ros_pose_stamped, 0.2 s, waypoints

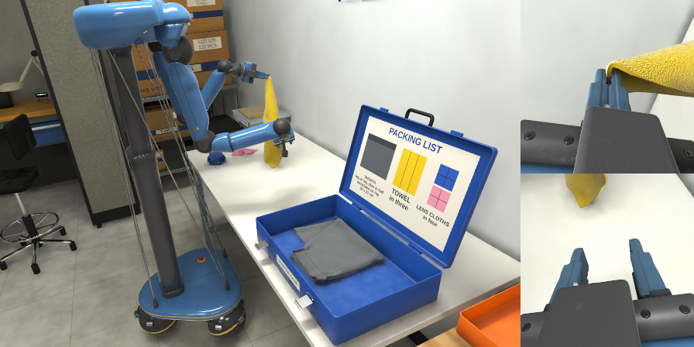R 504 -201 248, 37 71 -60, 93 -30 22, 50. L 558 86 504, 95 -4 -31, -31 2 -95, 4. Base. Camera -167 -1623 850, 32 84 -43, 92 -39 -7
right_pose: {position: {x: 0.5039, y: -0.2009, z: 0.2478}, orientation: {x: -0.693, y: -0.566, z: -0.410, w: 0.177}}
right_gripper: {position: 0.0497}
left_pose: {position: {x: 0.5579, y: 0.0859, z: 0.5043}, orientation: {x: -0.561, y: 0.585, z: -0.422, w: 0.406}}
left_gripper: {position: 0.0043}
base: {forward: 0.0000, left: 0.0000, turn_left: 0.000}

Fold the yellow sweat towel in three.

right_pose: {position: {x: 0.5038, y: -0.2009, z: 0.2479}, orientation: {x: -0.693, y: -0.566, z: -0.410, w: 0.177}}
left_pose: {position: {x: 0.5579, y: 0.0866, z: 0.5038}, orientation: {x: -0.566, y: 0.580, z: -0.421, w: 0.408}}
left_gripper: {position: 0.0045}
base: {forward: 0.0000, left: 0.0005, turn_left: 0.000}
